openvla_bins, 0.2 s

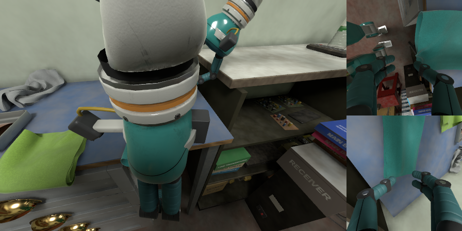R 41 -107 341, -54 60 58, -84 -42 -35, 33, tips 0 -26 146, 12 25 147, -12 24 147. L -7 94 195, 4 72 69, 10 -69 72, 40, tips 0 29 145, 12 -28 147, -12 -27 147. Base. Head -11 40. Camera 1053, 0 -76 -65

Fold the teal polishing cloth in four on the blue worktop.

134 135 116 137 120 138 72 128 128 128 128 128 128 128 128 128 122 130 126 144 132 111 89 128 128 128 128 128 128 128 128 128 128 128 128 128 128
